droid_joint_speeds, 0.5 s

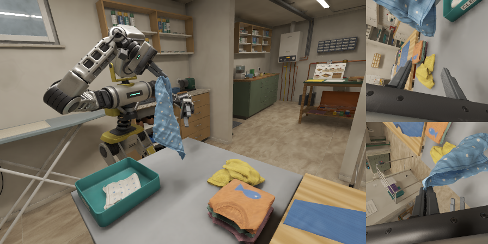R joints 103 46 -55 103 85 -91 -63, 492 -164 428, 64 32 -69, -59 -36 -72, 2. L joints 40 42 -44 127 49 -49 116, 458 30 191, 57 -73 -38, -39 17 -91, 60. Torso joints 339. Base. Camera 926 -660 460, -56 77 -31, 82 56 -7

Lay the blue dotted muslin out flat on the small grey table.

[0.00, 0.00, 0.00, 0.00, 0.01, 0.00, -0.23, 1.00, -0.03, -0.24, 0.08, 0.04, -0.24, -0.40, 0.61, 0.45, 0.000, 0.000, 0.000, 0.000]
